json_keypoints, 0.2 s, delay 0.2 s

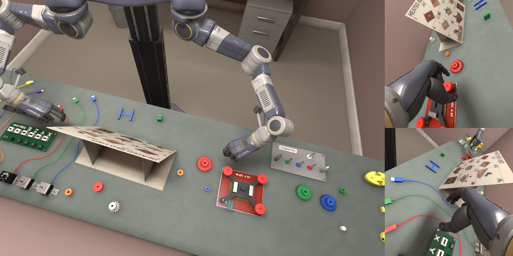R 311 -382 117, 0 0 -100, 21 98 0, 62, tips 15 8 125, 24 85 126, 6 85 125, -10 40 66, -22 39 60. L 483 398 114, 0 0 -100, -22 97 0, 35, tips 14 -13 124, 15 -81 125, 6 -44 74, -10 -40 66, -21 -39 59. Base. Camera 794 192 921, -47 4 -88, 2 100 3
{"right": {"points": [310.9, -382.1, 237.1, 302.4, -422.4, 117.1, 319.6, -341.9, 117.1], "thumb": [15.2, 8.0, 124.6], "index": [23.6, 85.3, 125.6], "middle": [6.1, 85.4, 125.2], "ring": [-9.8, 40.2, 65.7], "little": [-21.7, 39.1, 59.7]}, "left": {"points": [483.3, 398.0, 234.4, 477.2, 424.8, 114.5, 489.4, 371.5, 114.4], "thumb": [14.4, -12.5, 124.3], "index": [15.3, -80.6, 125.4], "middle": [5.9, -43.7, 74.2], "ring": [-9.8, -40.3, 65.8], "little": [-21.3, -38.9, 59.4]}, "base": [0.0, 0.0, 0.000]}

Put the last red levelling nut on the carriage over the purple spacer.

{"right": {"points": [311.4, -381.8, 237.0, 302.9, -422.4, 117.0, 320.2, -341.4, 116.9], "thumb": [15.3, 8.1, 124.6], "index": [23.6, 85.4, 125.6], "middle": [6.0, 84.9, 125.2], "ring": [-9.9, 40.2, 65.6], "little": [-21.6, 39.1, 59.9]}, "left": {"points": [484.0, 398.1, 234.0, 477.7, 424.9, 114.1, 490.0, 371.7, 114.0], "thumb": [14.6, -12.8, 124.3], "index": [15.4, -80.2, 125.4], "middle": [5.9, -43.8, 74.1], "ring": [-9.9, -40.4, 65.7], "little": [-20.7, -39.0, 59.0]}, "base": [17.3, -102.1, 0.135]}
